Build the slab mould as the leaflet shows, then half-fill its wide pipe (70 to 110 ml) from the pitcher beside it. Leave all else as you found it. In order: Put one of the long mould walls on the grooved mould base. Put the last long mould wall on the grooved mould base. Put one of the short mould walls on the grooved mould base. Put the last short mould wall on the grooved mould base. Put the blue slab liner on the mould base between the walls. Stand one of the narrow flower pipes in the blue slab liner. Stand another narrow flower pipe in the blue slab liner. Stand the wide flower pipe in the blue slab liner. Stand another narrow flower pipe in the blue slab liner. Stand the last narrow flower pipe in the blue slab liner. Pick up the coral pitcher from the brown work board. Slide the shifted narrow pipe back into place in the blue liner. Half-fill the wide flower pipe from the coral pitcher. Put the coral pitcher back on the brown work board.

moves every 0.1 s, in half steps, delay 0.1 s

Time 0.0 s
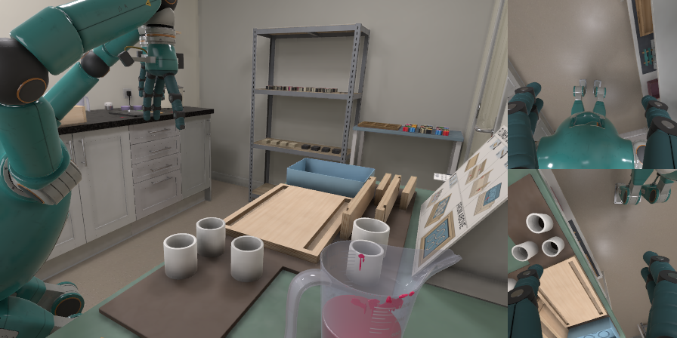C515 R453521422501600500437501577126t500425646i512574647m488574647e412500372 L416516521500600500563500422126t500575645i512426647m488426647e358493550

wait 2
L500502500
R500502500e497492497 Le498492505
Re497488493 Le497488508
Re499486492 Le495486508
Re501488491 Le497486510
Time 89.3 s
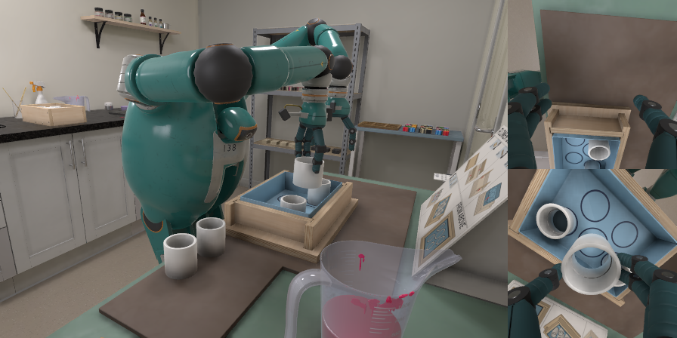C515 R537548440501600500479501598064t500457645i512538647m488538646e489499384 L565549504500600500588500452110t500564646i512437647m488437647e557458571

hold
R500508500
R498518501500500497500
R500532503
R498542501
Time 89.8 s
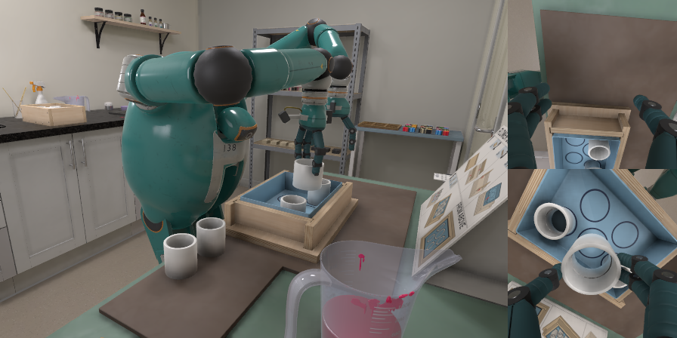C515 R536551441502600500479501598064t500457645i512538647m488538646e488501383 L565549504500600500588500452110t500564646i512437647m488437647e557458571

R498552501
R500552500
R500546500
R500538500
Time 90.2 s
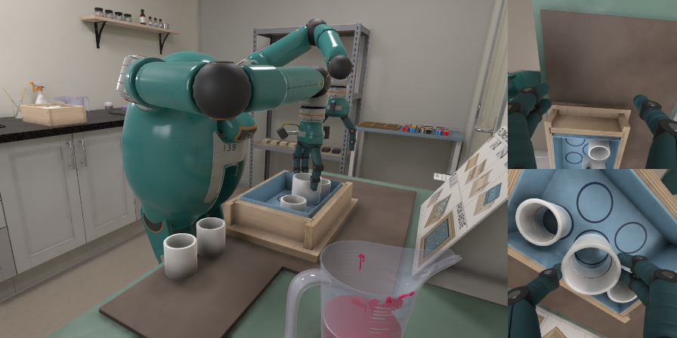C515 R536561441502600500479501598064t500457645i512538647m488538646e488507383 L565549504500600500588500452110t500564646i512437647m488437647e557458571

R500528500
R500518500
hold
hold
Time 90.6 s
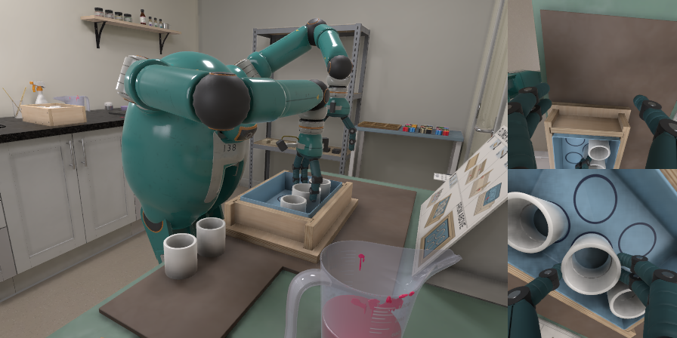C515 R536567441502600500479501598064t500457645i512538647m488538646e488509383 L565549504500600500588500452110t500564646i512437647m488437647e557458571

hold
Rt500512499i500490499m500491499
Rt500504500i500497500m500497500
R500498500t500499500i500501500m500501500
R500496500t500498500i500502500m500502500
R500488500t500497500i500503500m500503500
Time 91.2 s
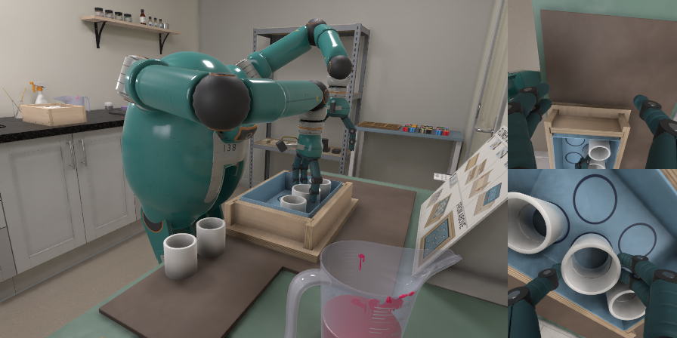C515 R536566441502600500479501598068t500455645i512540647m488539647e488509383 L565549504500600500588500452110t500564646i512437647m488437647e557458571

R499474498t500496500i500504500m500504500
R494456495t500495500i500506500m500507500
R482444486500504500500t500499500
R457458465500508500500
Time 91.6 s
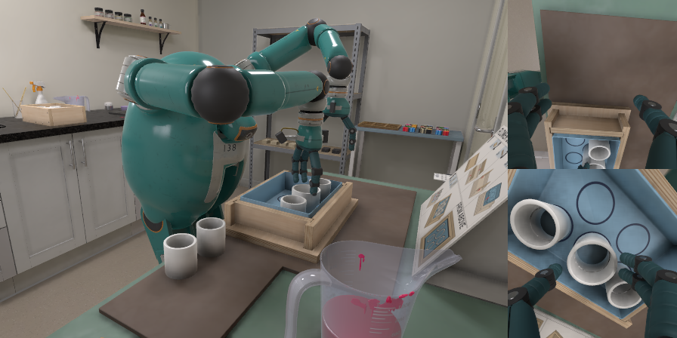C515 R535558440502600500480501598078t500450645i512545647m488545647e486505382 L565549504500600500588500452110t500564646i512437647m488437647e557458571

R429480445500512500500e426478450
R417494435501516502500
R414498434501516502500
R414502434500516503500
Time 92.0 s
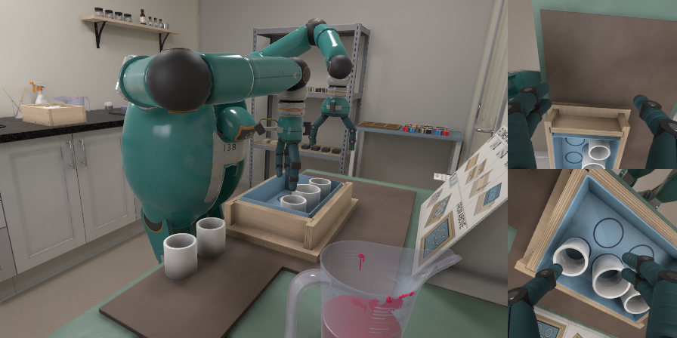C515 R518555427502600500490500600078t500452645i512546647m488546647e468501371 L565549504500600500588500452110t500564646i512437647m488437647e557458571

R415500436500516503500
R417500435500516503500
R417500435500514500500
R415500436500514500500
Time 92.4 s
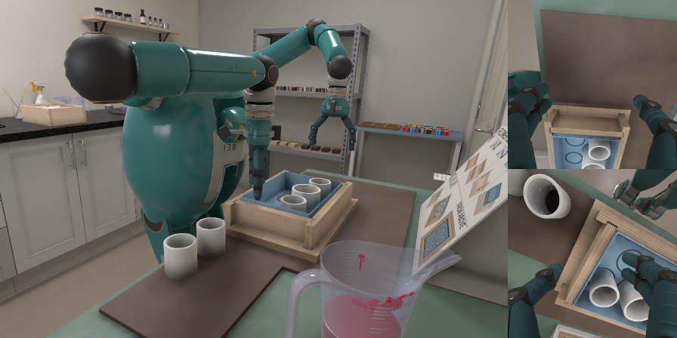C515 R500556413502600499502500600078t500452645i512546647m488546647e442497365 L565549504500600500588500452110t500564646i512437647m488437647e557458571

R418500436500516503500
R428502444500514503500
R440508453498510501500
R460514470500506500500
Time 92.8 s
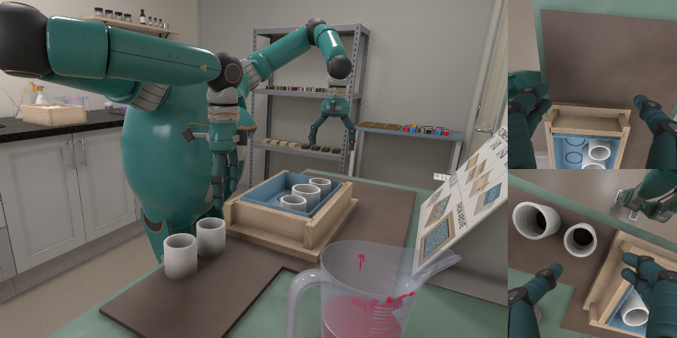C515 R484556401501600499511501599078t500452645i512546647m488546647e418488368 L565549504500600500588500452110t500564646i512437647m488437647e557458571

R479516486501504502500
R494510495
R500504497
hold
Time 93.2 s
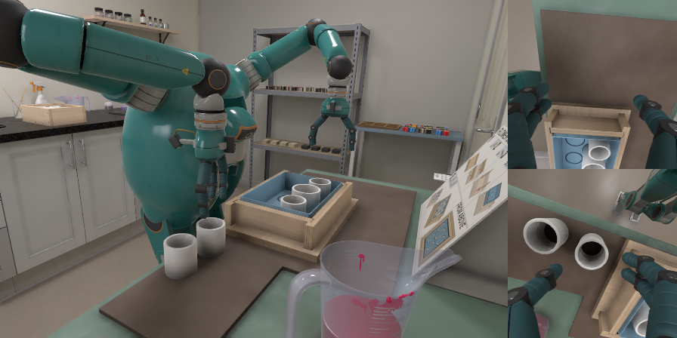C515 R481559399500600500513500599078t500452645i512546647m488546647e414487369 L565549504500600500588500452110t500564646i512437647m488437647e557458571

hold
R500508500t500504500i500497500m500497500
R500516500t500507500i500496500m500495500
R500530500t500503500i500497500m500497500
R500542500t500508500i500494500m500494500
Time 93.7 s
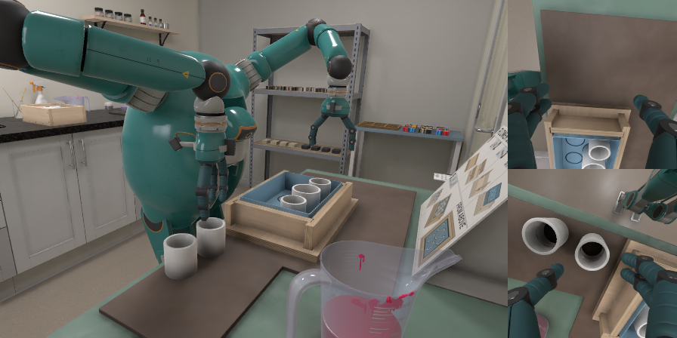C515 R481561399500600499513501599071t500456645i512544647m488544647e415488368 L565549504500600500588500452110t500564646i512437647m488437647e557458571

R498548501t500499500i500500499m500501500
R498544501i500501500m500501500
R500532500
R500522500
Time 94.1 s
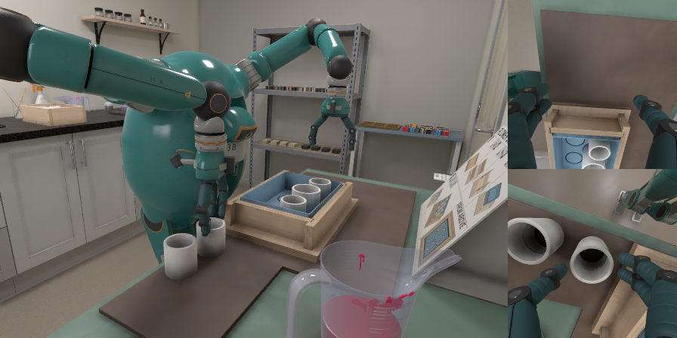C515 R481570399500600500513500599069t500457645i512543646m488543647e417493367 L565549504500600500588500452110t500564646i512437647m488437647e557458571

hold
hold
hold
Rt500509500i500492500m500492500
Rt500503500i500498500m500498500
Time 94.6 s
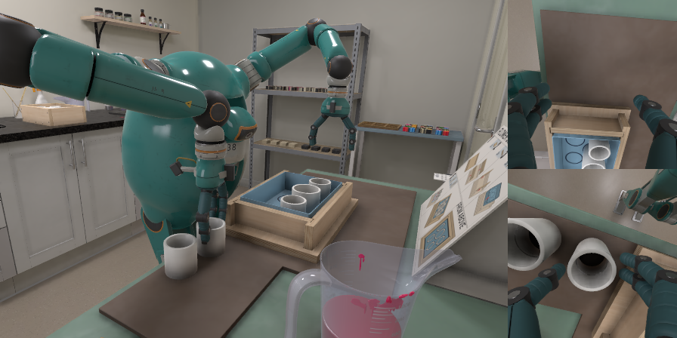C515 R481572399500600499513500599070t500456645i512543647m488543647e417493367 L565549504500600500588500452110t500564646i512437647m488437647e557458571

Rt500514498i500489499m500489499
Rt500505500i500495500m500495500
Rt500505500i500495500m500495500
Rt500506500i500495500m500495500
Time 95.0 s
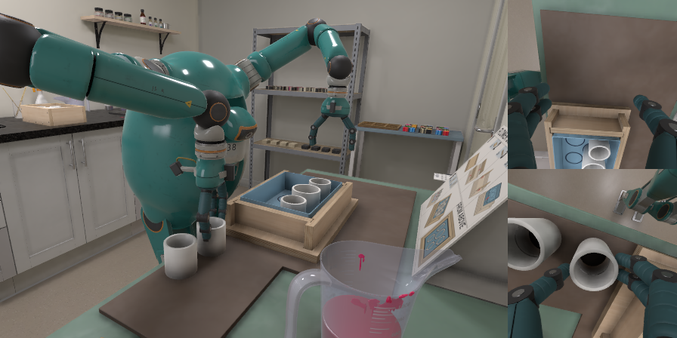C515 R481572399500600499513500599055t500464645i512536647m488536646e417493367 L565549504500600500588500452110t500564646i512437647m488437647e557458571

Rt500520495i500485497m500486497
Rt500531489i500476494m500477494
R500494500t500531489i500476494m500476494
R500484500t500529491m500477495
R502464499t500526492i500478495m500479495
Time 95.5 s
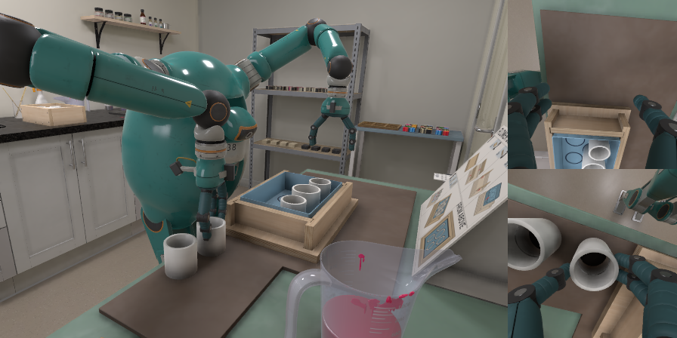C515 R481571399500600499513500599051t500467645i512535646m488534646e417493367 L565549504500600500588500452110t500564646i512437647m488437647e557458571

R500440500t500524493i500480496m500480496
R500416500t500522494i500481496m500482496
R502400499
R512406513500502500500t500521495i500482497m500483497
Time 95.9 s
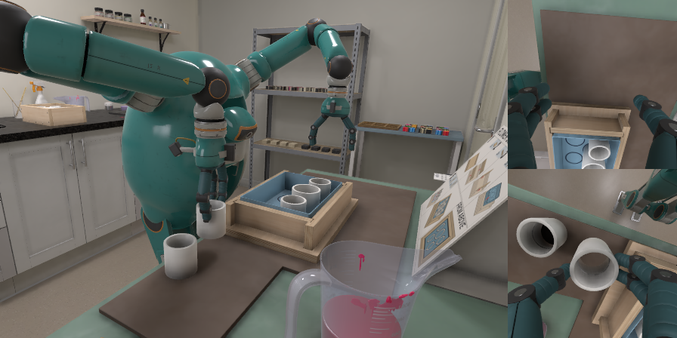C515 R481557399500600499513501599051t500467645i512535646m488534646e414486369 L565549504500600500588500452110t500564646i512437647m488437647e557458571

R533428541500508500500e550496487
R551458565501512502500
R563482578501512502500t500521495i500483497
R568496584500514500500t500520495m500484497
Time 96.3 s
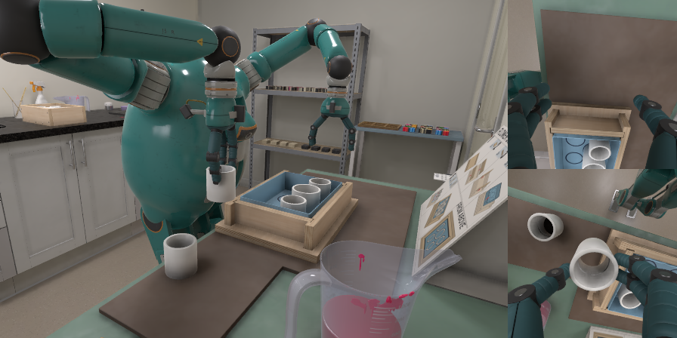C515 R489544408500600499519501598051t500466645i512535647m488534646e431488366 L565549504500600500588500452110t500564646i512437647m488437647e557459571

R567502587500514500500
R566502588500514500500e640514521
R567500587500516500500i500484497m500485497
R567500587500516500500t500519495
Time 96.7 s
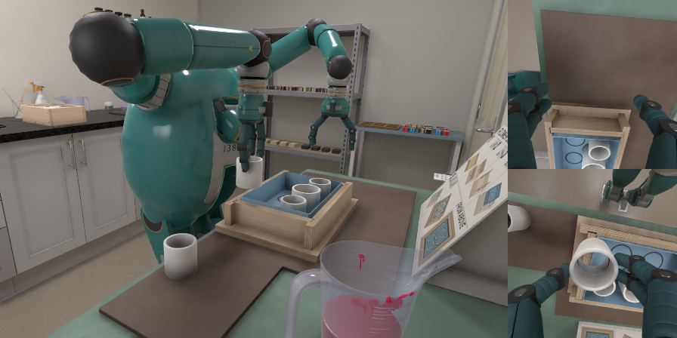C515 R503544427500600499529501596051t500466645i512535647m488534646e462492369 L565549504500600500588500452110t500564646i512437647m488437647e556458571

R566502588502514499500
R567500587502514499500
R566500585502514499500
R561504579500514500500
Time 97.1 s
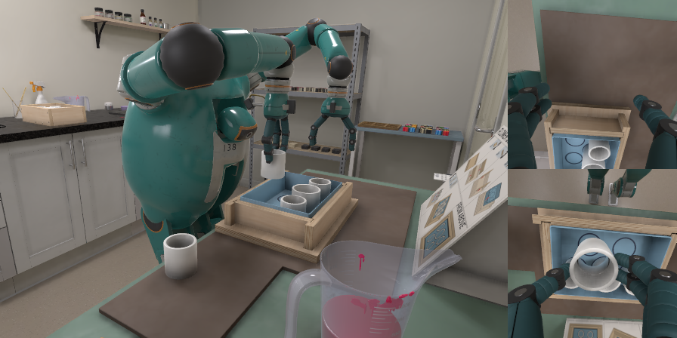C515 R518544446500600499540501592051t500466645i512535647m488534646e486493382 L565549504500600500588500452110t500564646i512437647m488437647e557458571

R554510569499512498500
R539516549500508497500
R518520524
R505518506
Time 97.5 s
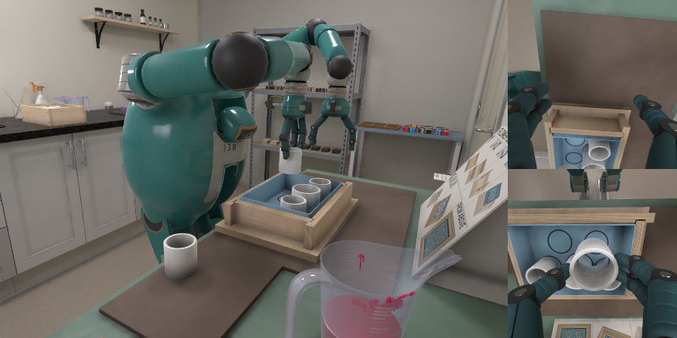C515 R528546459501600499546501589051t500466645i512535647m488534646e496495392 L565549504500600500588500452110t500564646i512437647m488437647e557458571

R500510500
hold
R500500500
hold
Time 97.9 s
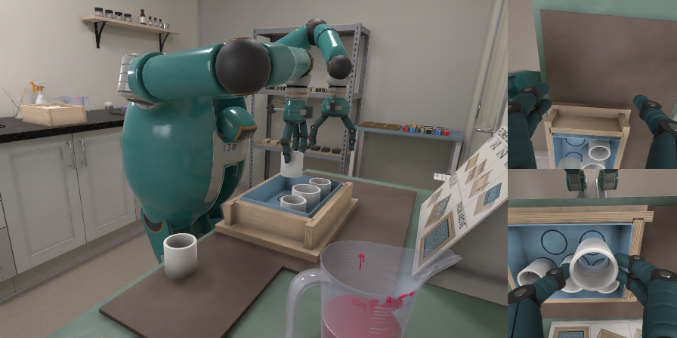C515 R528548459501600500546500589051t500466645i512535647m488534646e496495392 L565549504500600500588500452110t500564646i512437647m488437647e556458571

hold
R499512498501500502500
R499526498
R499544498e499520496
R500558500
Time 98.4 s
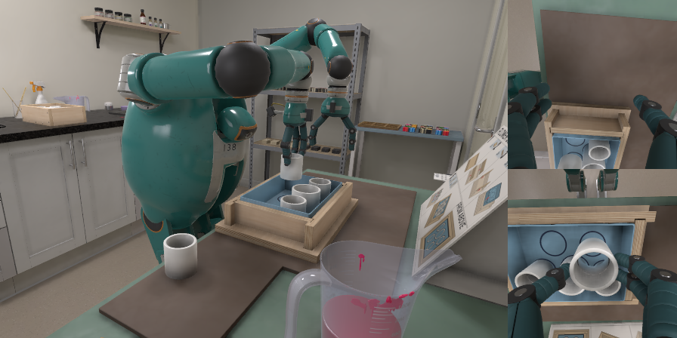C515 R528552459500600500546500589051t500466645i512535647m488534646e496498391 L565549504500600500588500452110t500564646i512437647m488437647e557458571

R500562500
R498556501
R497540500
R500526500
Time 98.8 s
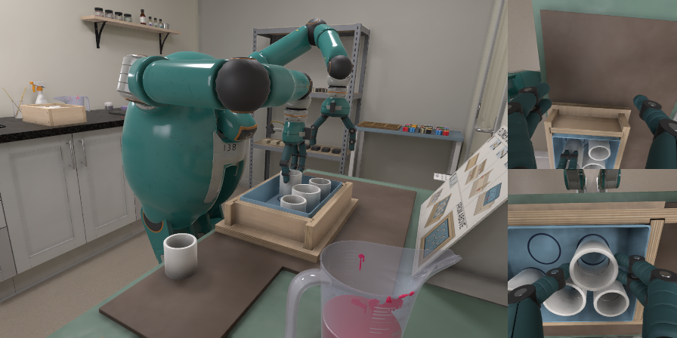C515 R528564459500600500546500589051t500466645i512535647m488534646e496505391 L565549504500600500588500452110t500564646i512437647m488437647e557458571

R500512500
R500504500
hold
hold
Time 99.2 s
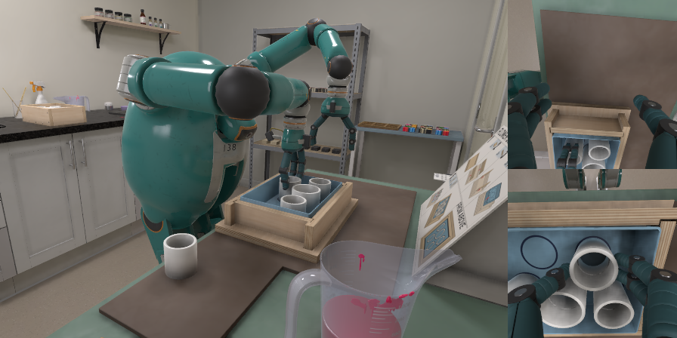C515 R528567459500600500546500589052t500466645i512535647m488534646e496506391 L565549504500600500588500452110t500564646i512437647m488437647e557458571

Rt500510498i500492499m500492499
Rt500499500i500499500m500499500
R500498500t500499500i500502500m500502500
R500496500t500498500i500503500m500503500
R500486500t500497500i500504500m500504500
R499474498t500494500i500505500m500505500
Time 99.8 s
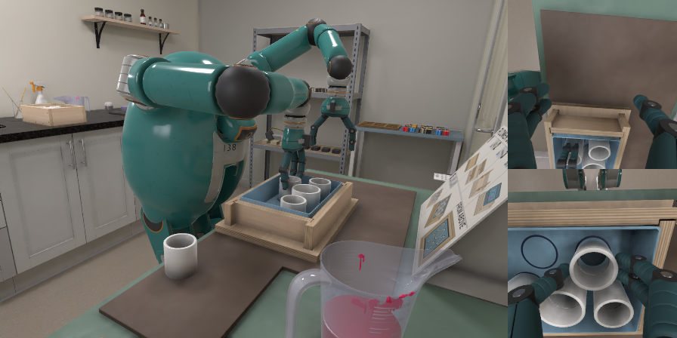C515 R528565459500600500546500589057t500463645i512538647m488537646e496505391 L565549504500600500588500452110t500564646i512437647m488437647e557458571

R492456489t500495500i500503500m500503500
R482444476i500501500m500502500
R463458447
R444482425501500502500
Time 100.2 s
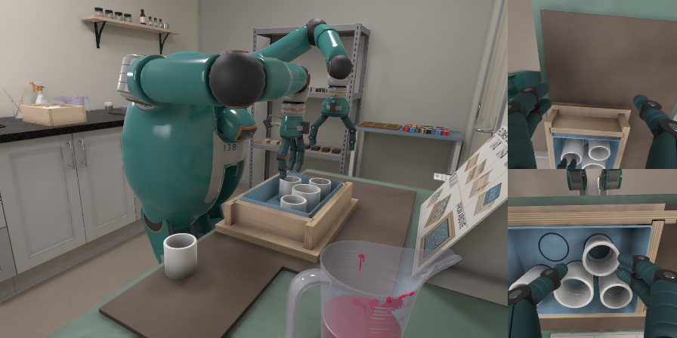C515 R524556453501600500546500589065t500459645i512541647m488540646e491500386 L565549504500600500588500452110t500564646i512437647m488437647e557458571

R434498412
R433500410
R433500410e387484442
R434500412e379478451
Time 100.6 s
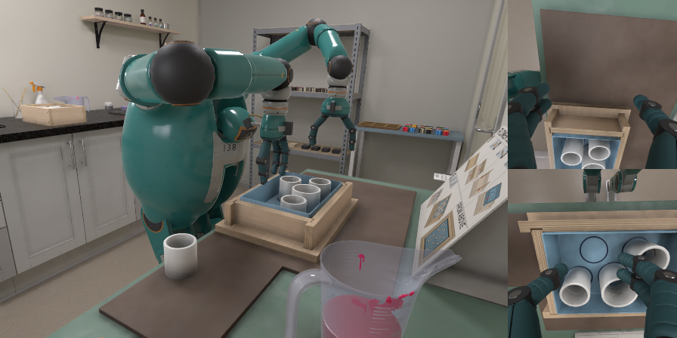C515 R510555434500600501546499589065t500458645i512541647m488540646e468498371 L565549504500600500588500452110t500564646i512437647m488437647e557458571

R434500412
R434500412
R433500410
R433500410
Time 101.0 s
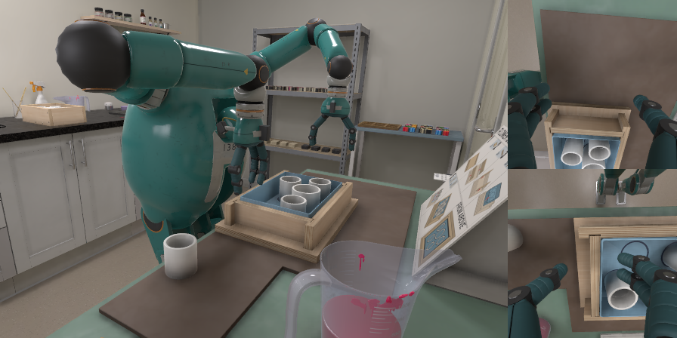C515 R495556415500600501546500589065t500458645i512541647m488540646e440493365 L565549504500600500588500452110t500564646i512437647m488437647e556458571

R435500409497500500500
R436500411
R434498412
R436500413
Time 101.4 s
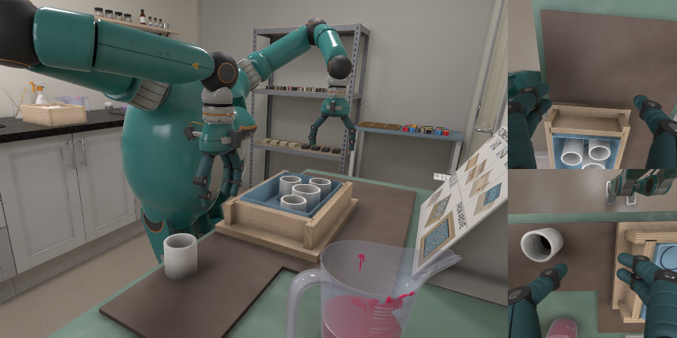C515 R481556395500600500546500589065t500458645i512541647m488540646e412484370 L565549504500600500588500452110t500564646i512437647m488437647e556458571

R440504420
R450506433
R468512454
R485516476
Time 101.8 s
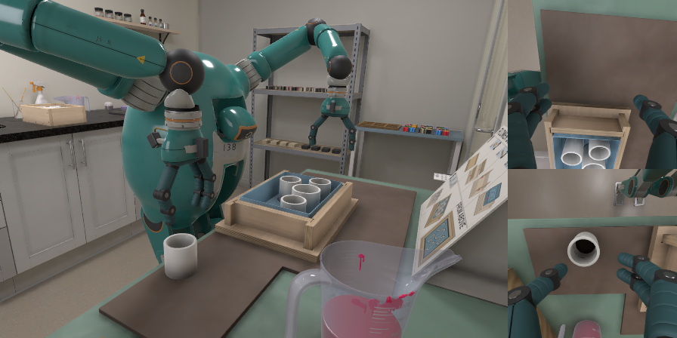C515 R471557381500600500546500589065t500458645i512541647m488540646e399477378 L565549504500600500588500452110t500564646i512437647m488437647e556458571

R494512492
hold
R500502500
hold
hold
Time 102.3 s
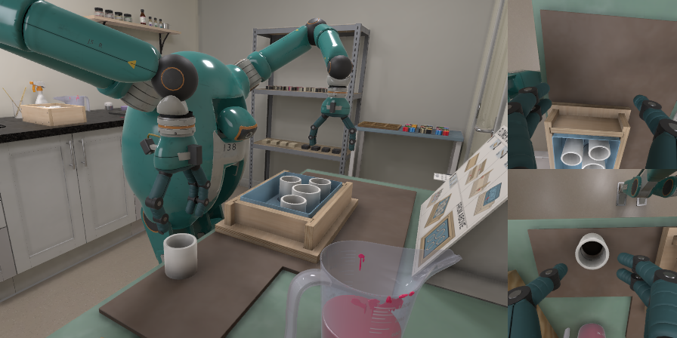C515 R470559380500600499546501589065t500458645i512541647m488540646e399477378 L565549504500600500588500452110t500564646i512437647m488437647e556458571

hold
R500506500t500497500i500503500m500503500
R500516500
R500530503m500503500
R498542501
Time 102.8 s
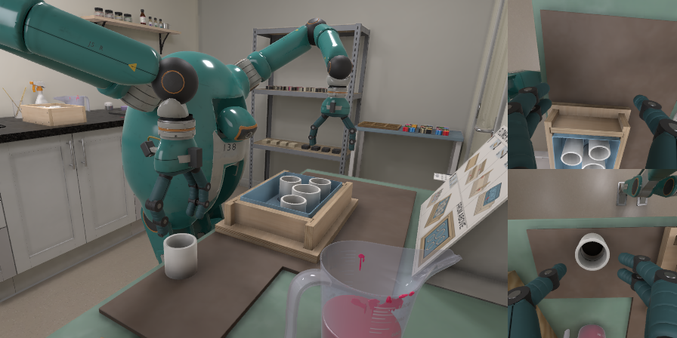C515 R470561380500600499546501589069t500456645i512543647m488542647e400478377 L565549504500600500588500452110t500564646i512437647m488437647e556458571

R500548500
R500544500
R500534500
R500520500
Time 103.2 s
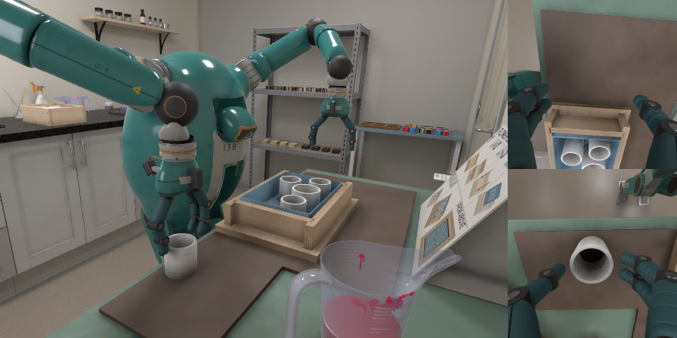C515 R470570380500600500546501589070t500456645i512543647m488543647e403481375 L565549504500600500588500452110t500564646i512437647m488437647e556458571

R500510500
hold
hold
hold
